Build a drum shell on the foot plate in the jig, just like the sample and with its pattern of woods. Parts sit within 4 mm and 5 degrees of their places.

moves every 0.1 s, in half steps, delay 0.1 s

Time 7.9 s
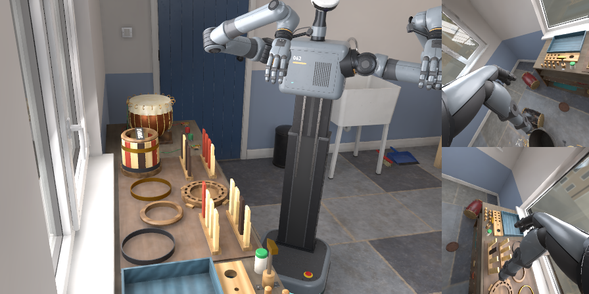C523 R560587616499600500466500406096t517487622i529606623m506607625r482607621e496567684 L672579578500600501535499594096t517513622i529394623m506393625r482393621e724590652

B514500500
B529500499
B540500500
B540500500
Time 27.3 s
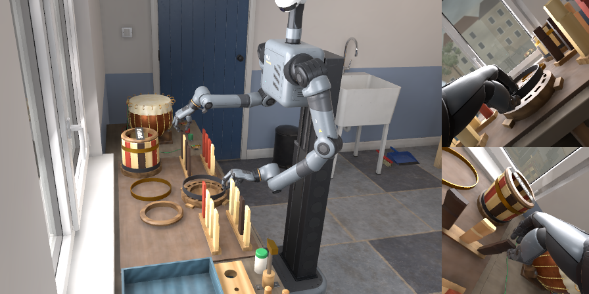C523 R454696758495597524403500476022t517528624i525567624m506567624r487540567e567652774 L515730667438578494578562504000t517457621i524443624m506444625r486457556e613655619

R499524498t501511497i500494499m500494498r500500498 L503500507497502493500
R502520499t500504500i500496500m500496500r500500501 L502500504
R502510499t499502501i500496501m500496501r500500501 L501504502
Rt499500501i500497500m500497501 L500506500
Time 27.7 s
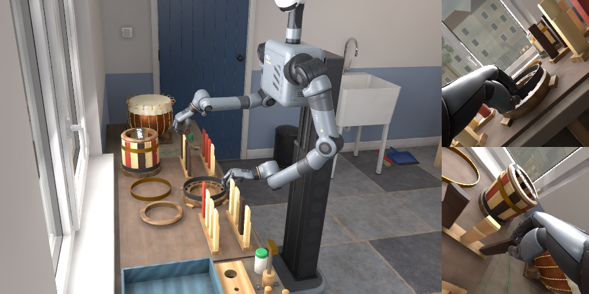C523 R454700758494597524403500476012t517533624i525562625m506562625r487540567e567652773 L515731668441581494581559502000t517457621i524443624m506444624r486457556e613655620

R500502500t500503500i500495500m500495500 L500506500500498500500t504483493i499516493m500518489
Rt500505500i499494500m500495500 L500506500t501493498i499507498m500507496
Rt500505499i500498499m500498499 Lt500501500i500499500m500499500
Rt502519493i499492496m500493496r500500498 L502502499i500499500m500499500
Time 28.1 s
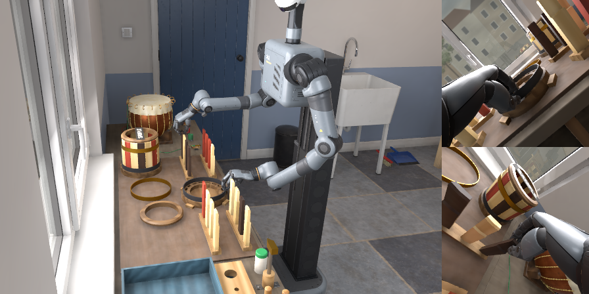C523 R454700758494597524403500476008t517534624i525560625m506559625r487540567e567652773 L515732668442581493581559503000t517457620i525440625m506441625r486457556e613655620

Rt504532484i499486493m500486492r500500497 L502500499t500503500i500499499m500499499
Rt505535481i499482492m500483491r500500497 L500494500t500504500i500499499m500499499
Rt505534482i498480492m500482491r500500497 L502488499t500507501i500496499m500495499r500500501
Rr500500497 L502480499t499511502i501494500m500493499r500501505e515494500
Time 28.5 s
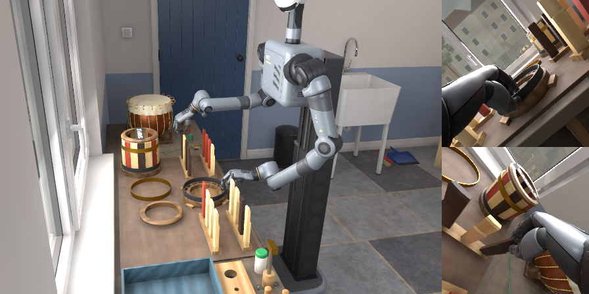C523 R454700758494597523403500476005t516537623i525560624m506559624r487540563e567652773 L515730668441581493581559503009t517463621i525437624m506438624r486457557e614655620

Rr500500497 L500474500i500496501m500495500e520492500
Rm500483491r500500497 L500474500t500506502r500501505e517492499
L500478500t500503501m500500501r500501505e514494498
Rr500501497 L500486500m500501500r500501505e510496498
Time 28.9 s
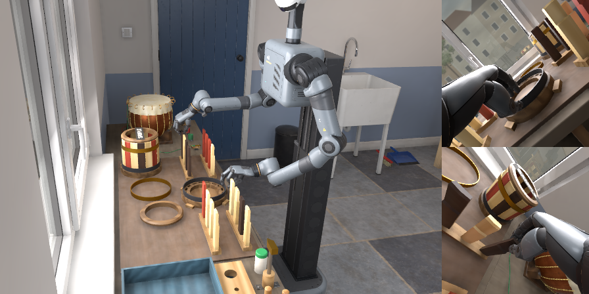C523 R454700758494597523403500476005t516537623i525559624m506559624r487540560e567652772 L515726668442581493581559503020t517471623i525434625m506434625r487459563e617653620

L500494500e504498498
Le501500497
Rt506534482r500501499 Lr500500501
R500496500 L500498500
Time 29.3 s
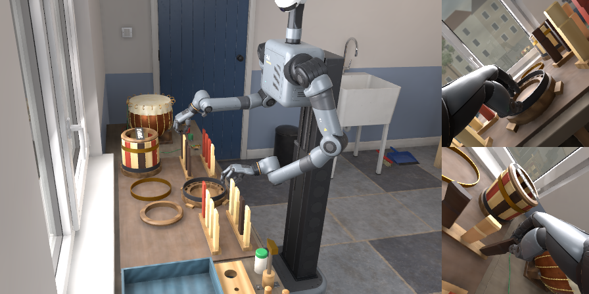C523 R454700758494597523403500476005t516537623i525559625m506559624r487542557e567652773 L515725668441581493581559503020t517471623i525434625m506435624r487460566e618653620

R500486500 L498484501501502493500
R500476500 L497468499502502484500t500503500i500498499m500497500
R500468500 L498458501502500480500e552480541
R502462499 L499454503503500477500i500498500e560474577
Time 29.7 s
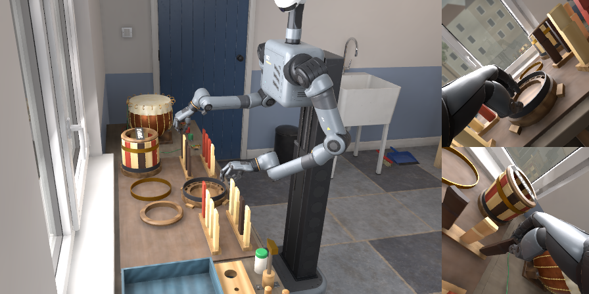C523 R454696758494597524403500476005t516537623i525559625m506559624r487542557e567652773 L514719668450586494586551503024t517473623i525433624m506433624r487460567e624651624

R500462500 L498452501503500475500
R498464501 L496452500503500475500e544464621
R495470498500494500500 L495452498502500478500e524470600
R493480494500488500500 L491450495500500478500e507488547
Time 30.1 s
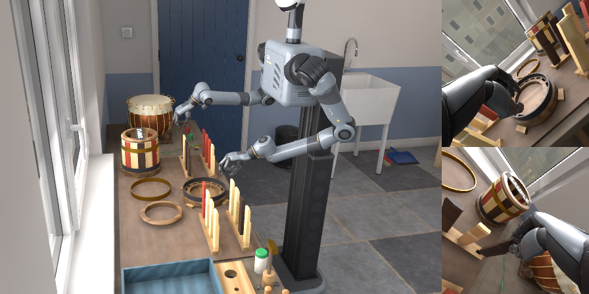C523 R454688758494597523403500474005t516537623i525560625m506559624r487542557e566651775 L514709668466594497594534504025t517474623i525432625m506432624r487460567e634644647

R494484490500486500500 L492452497502502478500e493506499
R494484490500486500500 L494454500503502475500
R487488484500478500500 L495450498502504473500e470526469
R476494473500458500500 L492438492501512467500e450540443
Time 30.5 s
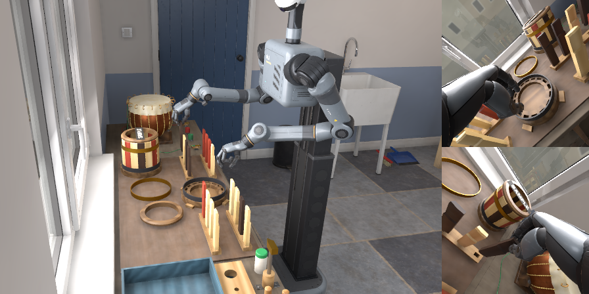C523 R451685755490597522409500458005t516537623i525560625m506559624r487542557e563649779 L513697667486599499599514502025t517474623i525432625m506432624r487460567e630647644

R470500458497442499500 L494442485500526470500e439540421
R472502442497434499500 L497460471500542478500e451528408
R482500430498432501500 L502480458500554489500
R499498425498432501500 L505490450500562496500
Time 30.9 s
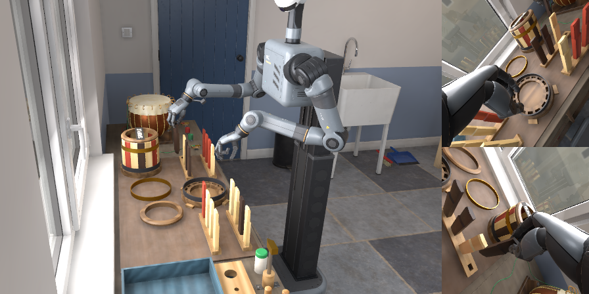C523 R446685742481597515439500420005t516537623i525560625m506559624r487542557e552642787 L514690660500600500595500469025t517474623i525432625m506432624r487460567e620653625

R510496424498432501500 L508494447500564500500
R516498424498432501500 L506496448500566500500
R517500426499432498500e447486498 L505498450500566500500
R518500428499432498500 L505498450500566500500
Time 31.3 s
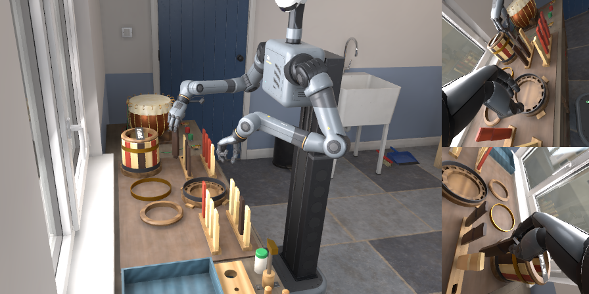C523 R449685727476597505480500402005t516537623i525560625m506559624r487542557e541637790 L516689651500600499572500431025t517474623i525432625m506432624r487460567e613646597

R519500427497432499500 L505498448502564499500
R521500426497432499500 L505498448502564499500e452446420
R521500426499432498500 L506500448500564500500e453454439
R521498426499432498500 L505500448500564500500e451460451
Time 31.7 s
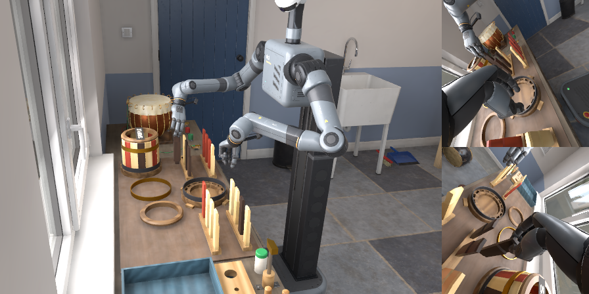C523 R454685709477597491536500407005t517537623i525560625m506559624r487542557e528635784 L518689639499600499525499403025t517474623i525432625m506432624r487460567e603635580

R519498427499434498500 L505498448502566499500e449466461
R519500427499434498500 L505498448502566499500e451474471
R519500427499432498500 L506500448500564500500
R520498429499434498500 L506502448499564498500
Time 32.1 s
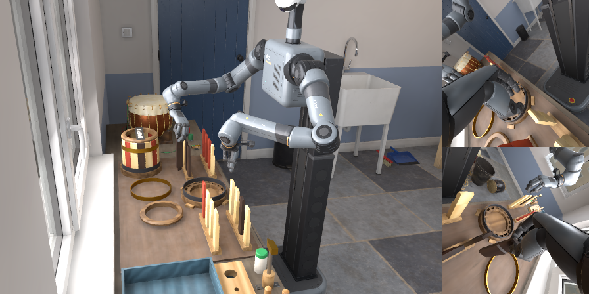C523 R458685693485597481577499436005t516537623i525560625m506559624r487542557e514635772 L520689628499600500476500403025t517474623i525432625m506432624r487460567e593629573

R520498429500434500500 L507502449499564498500
R519498427500434500500 L507500449500566500500e453478487
R519498427499434498500 L507502449498566501500e455476486
R519498425499434498500 L507502449498566501500
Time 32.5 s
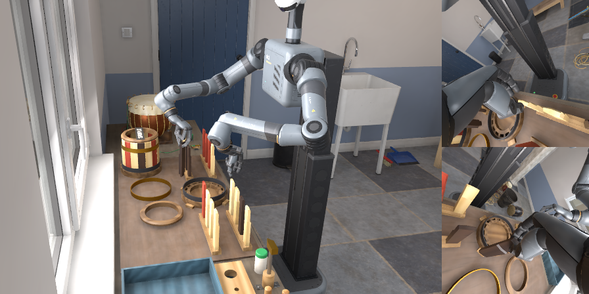C523 R462685678496597477597499476005t517537623i525560625m506559624r487542557e502631753 L521689618499600501436500423025t517474623i525432625m506432624r487460567e583624570

R518500428500436500500 L508506451497564499500
R517500432500440500500e472466401 L508514451497564499500
R516502444500448500500e476460417 L508524458500558500500e471480493
R512502456500464500500e487470436 L508528466500548500500e476478495
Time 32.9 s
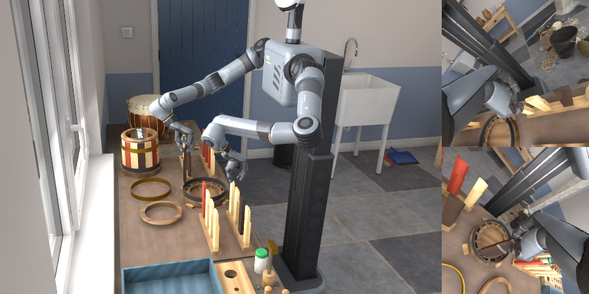C523 R466686664507597477598498521005t516537623i525560625m506559624r487542557e495624732 L523692608500600501408500460025t517474623i525432625m506432624r487460567e577621568

R509504468498480501500 L504524474498534501500e484490498
R506504482 L502514488498518501500
R503502492t506533483i498479491r500501499 L501506497
L501502502
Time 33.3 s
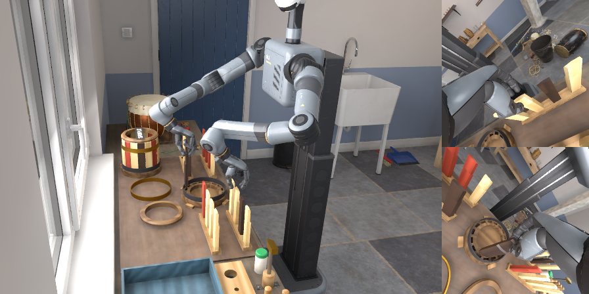C523 R468687659509597477596499529005t517537623i525559625m506559624r486542557e495622726 L523696604500600500403500476025t517474623i525432625m506432624r487460567e575620568

R500498500501500502500 L501500502500500500500
hold
L500500500
R500502500 L500502500t500498500i500501500m500501500
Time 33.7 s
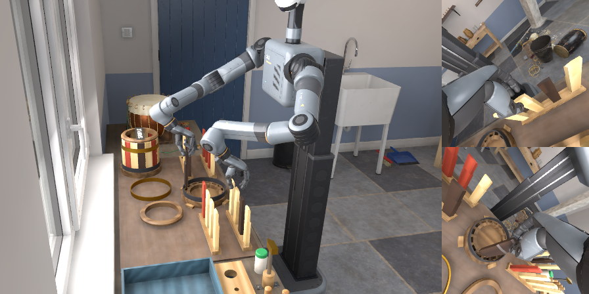C523 R468686659508597477596499529005t517537623i525559625m506559624r486543556e495622726 L523696604500600500403500476025t517474623i525432625m506432624r487460567e575620568

R501504497 L503508501500502500500t501494499i500503499m500503499r500500499
R504508494502498499500 L503516503499502498500t500496500i500504500m500504500r500501500
R503512492 L503524503499502498500t501492498i500504499m500504499r500500499
R501516493500498500500 L503522501t500502501i500500501m500500501r500500501
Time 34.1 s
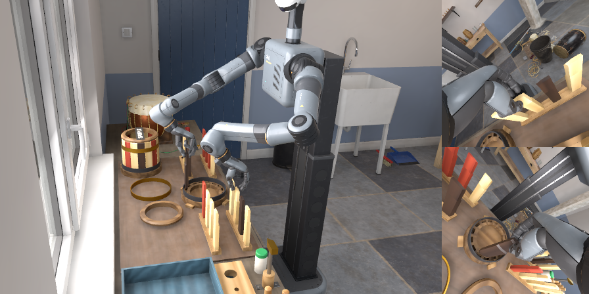C523 R468688658508597478595498530005t517537623i525559625m506559624r486543556e495622723 L524699604500600500403500478016t517469623i525436624m506436624r487460566e574622569

R500516496 L503516501t500499501i500503500m500504500
R500514500e497496493 L503508501
R501512502 Lt500497500i500505500m500505500
R499510503 L500500500t500496500i500504500m500504500
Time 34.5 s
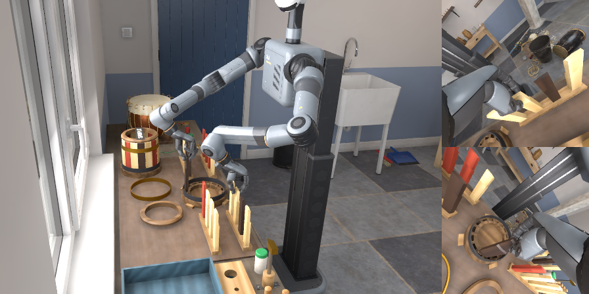C523 R468692657508597478595499531005t517537623i525559625m506559624r486543556e496622721 L524701605500600500402500478011t517467623i525440625m506440624r487460567e574623570

R497506499 Lt500496500i500504500m500504500
R497502497e494488492 Lt500501500m500505500
R497500499e491486493 Lt501488496i500506498m500505498r500500498
R496502502e493492494 Lt503473489i499512495m500510494r500500497
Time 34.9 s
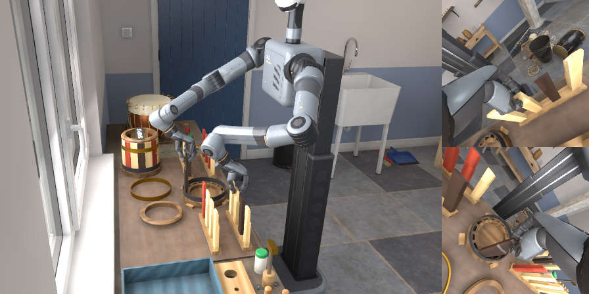C523 R467693657508597478595499531005t517537623i525559625m506559624r486543556e495620720 L524701604500600500402500478008t517467624i524442625m506443625r487460567e574623570

R498508501e499498492 Lt505463481i499517492m500515491r500500497
R500512500 Lt505465482m500515491r500500497
R500516500 Lt505465482i498519492m500516491r500500497
R501518502 Lm500517491r500500497
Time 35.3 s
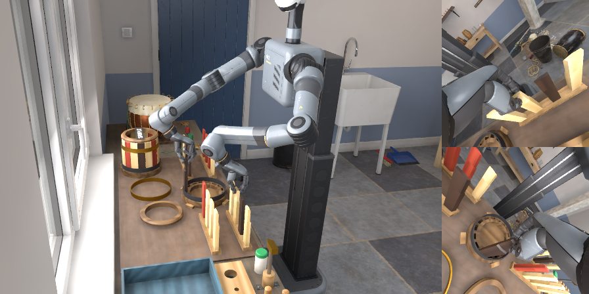C523 R467696657508597478595499531005t517537623i525559625m506559624r486543556e496620718 L524702604501600500402501478005t517464623i524442624m506443624r487460562e574623570

R502516499 Lr500500497
R502512499
Lr500499497
hold
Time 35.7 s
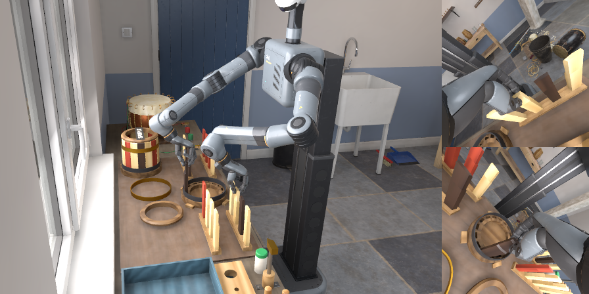C523 R467698657508597478595499531005t517537623i525559625m506559624r486543556e497621717 L524702604501600500402501478005t517464623i524442624m506443624r487459559e574623570

hold
Rt503519493i499488496m500490496 Lr500499498
Rt500502500i500499500m500499500
Rt500499500i500501500m500501500
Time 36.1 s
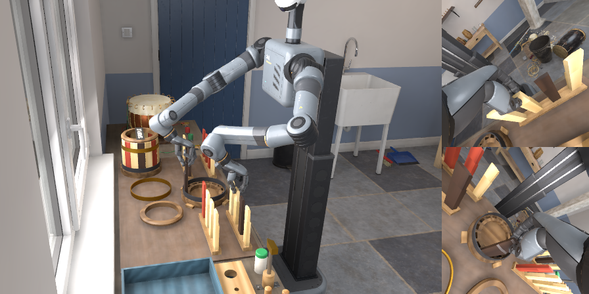C523 R467698657508597478595499531007t517536623i525560625m506559625r486543556e496621717 L524702604501600500402501478005t517464623i524442624m506443624r487458557e574623570

Rt500499500i500501500m500502500
Rt500499499i500502499m500502499
Rt500498499i500502499m500502499
Rt500491500i501508500m500507500r500499503
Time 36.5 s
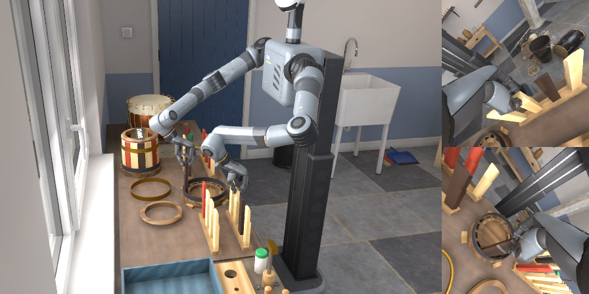C523 R467698657508597478595499531012t517534623i525562624m506562624r486543556e496621717 L524702604501600500402501478005t517464623i524442624m506443624r487458556e574623570

Ri501507500r500499505
Ri500504500r500499505
Rt500498500r500499505
Rr500499505
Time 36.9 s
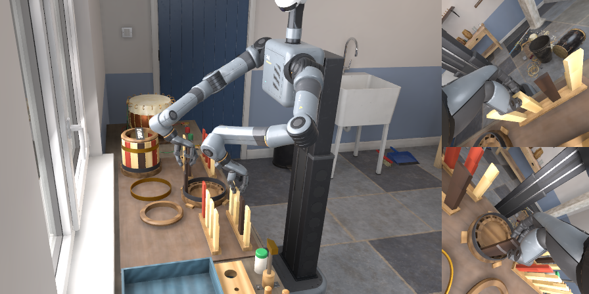C523 R467698657508597478595499531026t516526623i525569624m506568625r487541563e496621717 L524702604501600500402501478005t517464623i524442624m506443624r487458556e574623570

Rr500499504
Rr500499503 L500498500
L500494500
R500494500 L500480500
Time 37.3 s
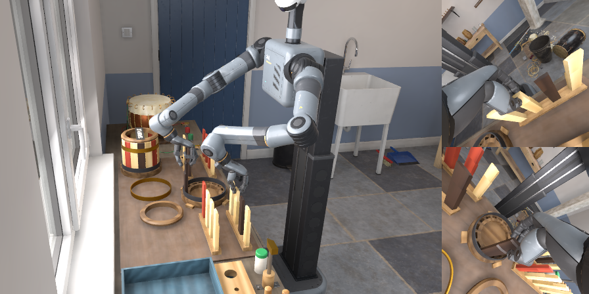C523 R467698657508597478595499531026t516526623i525568624m506568625r487540566e496621717 L524701604501600500402501478005t517464623i524442624m506443624r487458556e574622570

R500482500 L501458502e496470484
R499468503 L499444503500498500500e492456480
R500454506500502500500 L494438502500494500500
R502456514502512499500 L486450508500482500500
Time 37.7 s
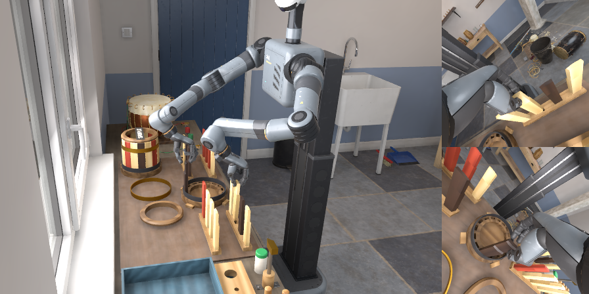C523 R467691657508597478595499530026t516526623i525568624m506568625r487540567e494620721 L524690605500600500403500476005t517464623i524442625m506443624r487458556e573615566

R506474530502526499500 L475470513499464498500
R509490548502540499500 L461488521501450497500
R512498566504554500500 L450496531502442499500t506466483r500499500
R513500577504562500500e520518632 L446498542502436499500
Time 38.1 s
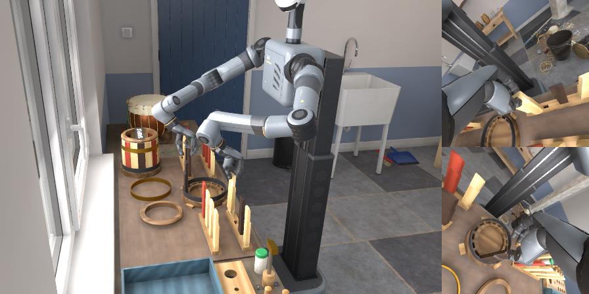C523 R469688667501598479600499502026t516526623i525568624m506568625r487540567e495624742 L516687609501600500417501445005t517464623i524442625m506443624r486458556e571616567

R513500579504566498500 L448498552500434500500
R514498576504566498500 L452500557501434502500e502530514
R516500576504566498500 L457500559503434501500
R516500576506566498500 L461500562503434501500
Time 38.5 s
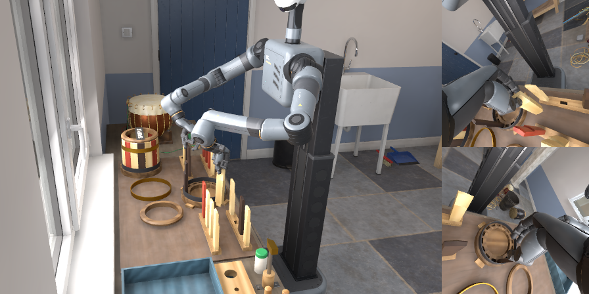C523 R471688684492598484588499453026t516526623i525568624m506568625r487540567e504625769 L505687621501600501453501412005t517464623i524442625m506443624r486457556e571622570

R514500574505564496500 L462500565501434502500
R513500577503566497500 L463500567501434502500
R513500577503566497500 L465500567501434502500
R513500577503566497500 L465500567501434502500
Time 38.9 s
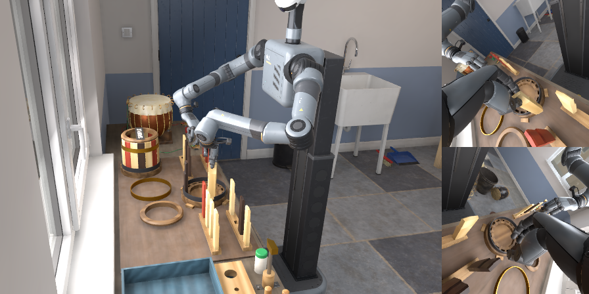C523 R474688701489599492555499416026t516526623i525568624m506568625r487540567e518621790 L497687635501600501501501400005t517464623i524442625m506443624r486457556e573627573

R512500575503566497500 L465500567501434502500
R512500575502566495500 L464502565501434502500
R510500576502566495500e562436555 L464502565501434502500e509556548
R511502578500566496500 L463502567501434502500
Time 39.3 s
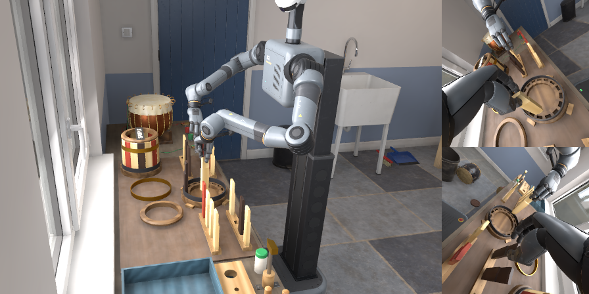C523 R476687720490600500501500400026t516526623i525568624m506568625r487540567e533610804 L488687652500600502554502416005t517464623i524442625m506443624r486457556e574636580

R511502578500566496500 L461500568499432503500
R511500578500566496500 L460500564499434503500
R510500576498566496500e566458523 L458500561499434503500
R511500573498564496500e585494517 L454504551499436503500
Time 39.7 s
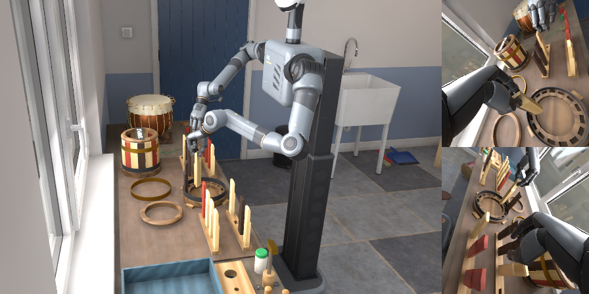C523 R479687737494600502454499411026t516526623i525568624m506568625r487540567e546597811 L478687665499600502588502452005t517464623i524442625m506443624r486457556e573650598

R512502575498566496500 L451504540499444503500
R511504580498568496500 L456504525498458501500
R510506582498568496500 L464502513498474501500
R511514580499566498500 L476504504498486501500
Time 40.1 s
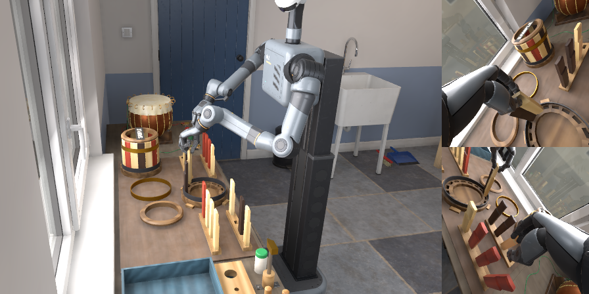C523 R481688754498600501417499444026t516526623i525568624m506568625r487540567e570604811 L469687670498600501598502478005t517464623i524442625m506443624r486457556e568655613

R511528573499562498500 L487502499
R510532561499552498500
R507528543499536498500 L499500498499500503500
R506520524499522498500 L500500500
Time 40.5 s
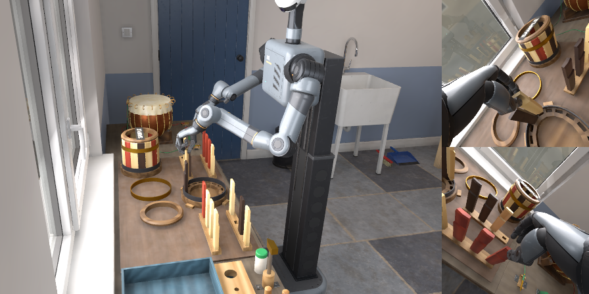C523 R483694766500600500403500474026t516526623i525568624m506568625r487540567e586616803 L468688670497600500598503479005t517464623i524442625m506443624r486457556e567655614

R502510510
hold
hold
L500500500
Re503510492
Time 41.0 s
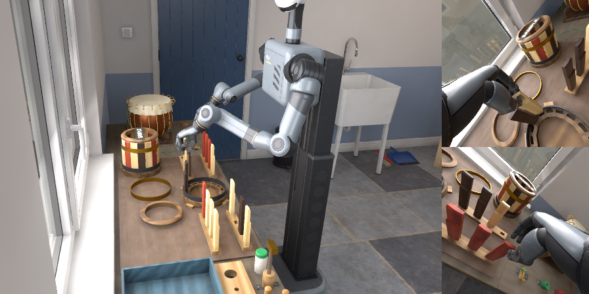C523 R483694766500600500403500476026t516526623i525568624m506568625r487540567e587618802 L468687670497600500598503479005t517464623i524442625m506443624r486457556e567655614

Re512522482
Re515530474
Re513526479
R499500498
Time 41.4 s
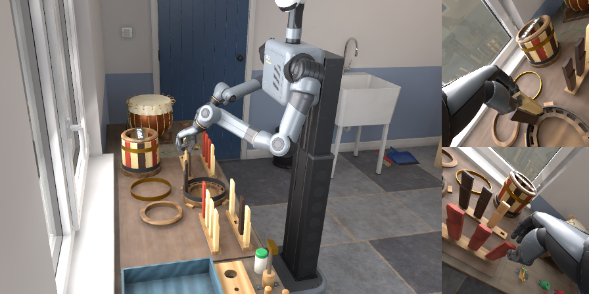C523 R483694766500600500403500476026t516526623i525568624m506568625r487540567e590623797 L468688670497600500598503479005t517464623i524442625m506443624r486457556e567655614

hold
hold
R502506499m500499500 L502502495502500499500
R502514499t501503500m500498500 L503504492
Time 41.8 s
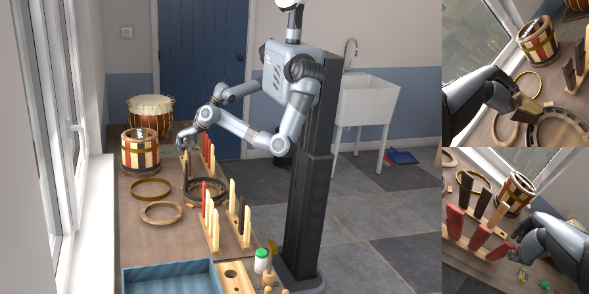C523 R483695766500600500403500476026t516526623i525568624m506568625r487540567e590624797 L468688670497600500598503479005t517464623i524442625m506443624r486457556e567655614

R501522497t502515497i500494499m500493498r500501498 L504508490
R501526497498500501500t500504500i500496500m500496500r500501500 L504514490
R500520500t499501501m500496501r500500501 L503518492503500501500
R500512500t499499502i500498501m500497501 L501516497i498520490
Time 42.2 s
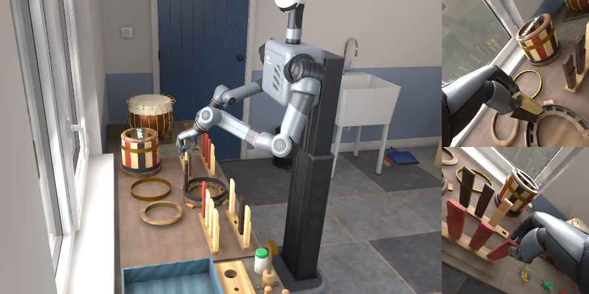C523 R483699766500600499403500476014t517533622i525564624m506563624r487541566e589626796 L469690668497600501598503479005t517464623i524442625m506443624r486457556e569655613

Ri500497500m500495500 L500514500500500500500
Rt500505500i500496500m500494500 L500510500
Rt500506500i500495500m500495500 L498506501
Rt500501499m500500499 L496504500
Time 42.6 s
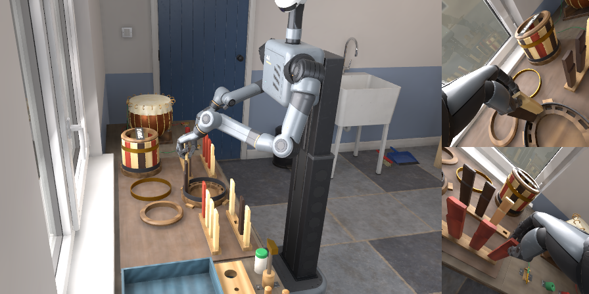C523 R483700766500600499403500476010t517533624i525561625m506558625r487540567e589627795 L469693668497600502598503479005t517464623i524442624m506443624r486457556e569655613

Rt500504499i500499500m500497499
Rt502519493i499493497m500490495r500500498 L496502500
Rt504532486i499487494m500484492r500500497 L496506502
R500500500t506539480i499482492m500480489r500500497 L498510501
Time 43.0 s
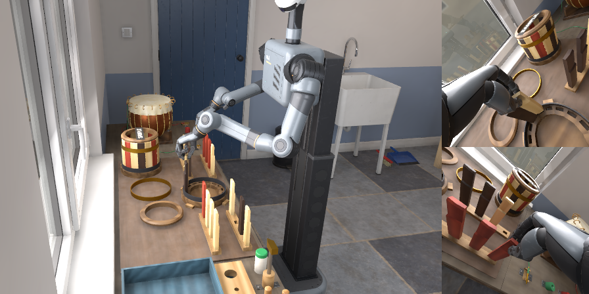C523 R483700766500600499403500476006t516536623i525559624m506557625r487540565e589627795 L468694668497600501598503479005t517464623i524442624m506443624r486457556e569655613

Rt506537481r500500497 L502514499
Rr500500497 L504518498
Rr500500497 L502518499
Rr500500497 L500514500
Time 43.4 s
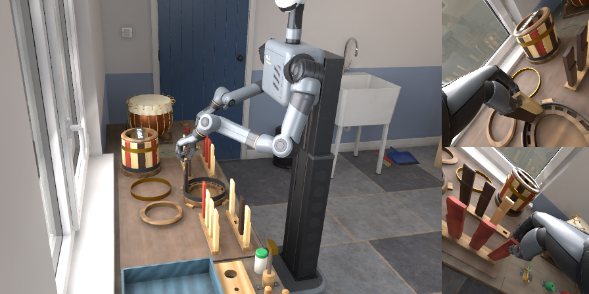C523 R483700766500600499403499476005t516536623i525559624m506557625r487540561e589627795 L468698668497600501598503479005t517464623i524442624m506443624r486457556e569656614

hold
Rr500501497 L502502499
hold
hold
